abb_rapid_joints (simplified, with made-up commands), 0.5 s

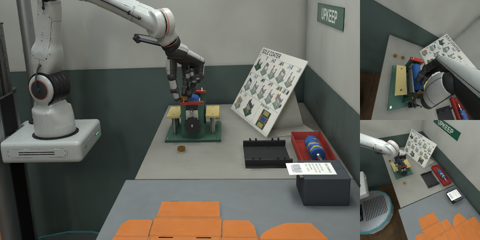R joints 17 3 111 21 73 -114, 542 -5 169, 0 0 -100, 52 85 0, 37, tips 21 35 177, 33 94 178, 9 94 177, -14 57 89, -31 57 82. Torso joints 441. Base. Camera 669 -1569 532, -9 96 -28, 100 8 -5
MoveAbsJ [16.8,3.3,110.9,20.6,73.2,-114.1], v10, fine, tool0;
g_MoveTo 36.9;
Set_thumb [21.2,35.4,177.2];
Set_index [33.5,93.7,177.8];
Set_middle [9.1,93.6,177.4];
Set_ring [-13.9,57.3,88.9];
Set_little [-30.7,56.6,81.7];
Set_torso [441.2];
Set_base [0.0,0.0,0.0];

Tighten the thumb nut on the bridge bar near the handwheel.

MoveAbsJ [15.1,8.3,104.9,20.6,72.7,-112.0], v80, fine, tool0;
g_MoveTo 32.2;
Set_thumb [19.8,41.0,176.0];
Set_index [33.5,93.8,177.8];
Set_middle [9.0,93.7,177.4];
Set_ring [-13.9,57.3,93.0];
Set_little [-30.1,55.7,84.4];
Set_base [0.0,-0.1,0.0];
